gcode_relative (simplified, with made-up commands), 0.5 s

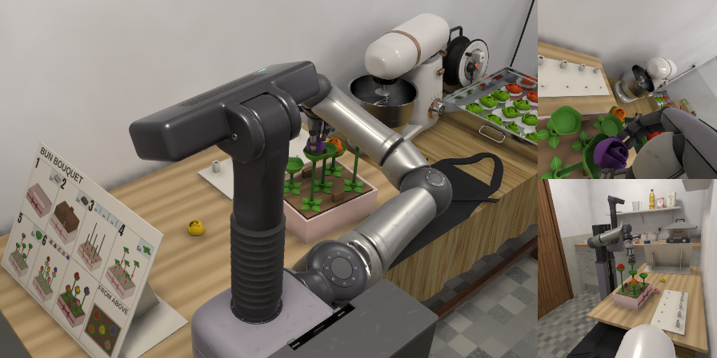R 440 -505 371, 1 0 -100, 45 -89 1, 34, tips 13 12 105, 20 59 105, 5 58 105, -9 35 50. Base. Camera -409 389 1167, 60 -53 -59, -65 -76 2

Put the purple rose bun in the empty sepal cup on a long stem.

G91 G1 X-1.4 Y0.9 Z-10.2 A0.0 B0.0 C0.0 S19.4
